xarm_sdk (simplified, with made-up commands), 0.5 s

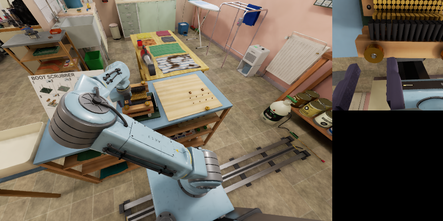R 506 218 175, 0 0 -100, 16 -99 0, 40. Base. Head -19 52. Camera 11 160 666, 59 -20 -78, -32 -95 0
arm.set_servo_cartesian([505.7, 218.2, 175.2, -180.0, -0.3, 9.2])
arm.set_gripper_position(476)
base.move(0.0, 0.0, 0.0)
head.move(-18.8, 51.6)

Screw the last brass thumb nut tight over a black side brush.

arm.set_servo_cartesian([489.8, 117.0, 187.0, -180.2, -0.1, 38.0])
arm.set_gripper_position(492)
base.move(0.0, 0.1, 0.0)
